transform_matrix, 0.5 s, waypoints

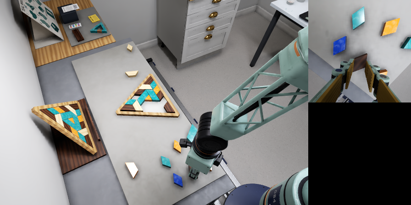R 517 32 56, 0 0 -100, -22 -98 0, 32. Base. Camera 582 345 926, 19 -55 -81, -95 -31 -1
matrix: 0.975 -0.221 -0.003 0.517 -0.221 -0.975 0.003 0.032 -0.004 -0.002 -1.000 0.056; gripper: 0.032
base: 0.000 0.000 0.000

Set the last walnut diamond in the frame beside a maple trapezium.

matrix: 0.994 -0.110 -0.004 0.577 -0.110 -0.994 0.002 -0.018 -0.004 -0.002 -1.000 0.094; gripper: 0.023
